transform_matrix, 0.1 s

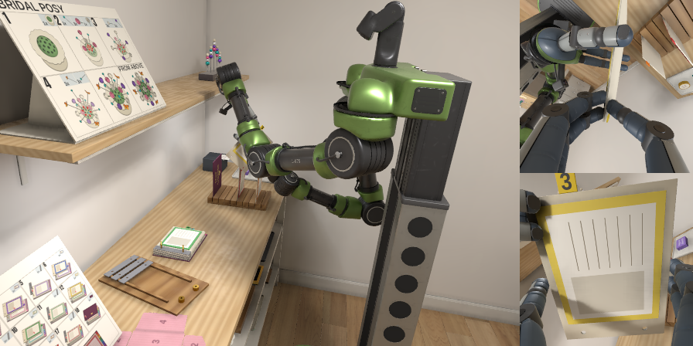R 462 -307 310, 64 -76 9, -50 -51 -70, 126, tips 0 -80 143, 12 79 143, -12 79 144. L 448 -305 405, -50 -21 -84, 56 -82 -12, 0, tips 0 8 145, 12 -7 146, -12 -8 146. Base. Camera 155 1094 760, 17 -92 -36, -98 -20 6
right matrix: -0.579 -0.499 0.645 0.462 -0.405 -0.510 -0.759 -0.307 0.708 -0.700 0.093 0.310; gripper: 0.126; thumb: 0.000 -0.080 0.143; index: 0.012 0.079 0.143; middle: -0.012 0.079 0.144
left matrix: 0.662 0.559 -0.500 0.448 0.531 -0.820 -0.214 -0.305 -0.530 -0.123 -0.839 0.405; gripper: 0.000; thumb: 0.000 0.008 0.145; index: 0.012 -0.007 0.146; middle: -0.012 -0.008 0.146
base: 0.000 0.000 0.000

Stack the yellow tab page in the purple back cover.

right gripper: 0.120; thumb: 0.000 -0.069 0.145; index: 0.012 0.068 0.146; middle: -0.012 0.068 0.146
left matrix: 0.662 0.559 -0.500 0.448 0.531 -0.820 -0.215 -0.305 -0.530 -0.123 -0.839 0.406; thumb: 0.000 -0.007 0.138; index: 0.012 0.004 0.141; middle: -0.012 0.009 0.138
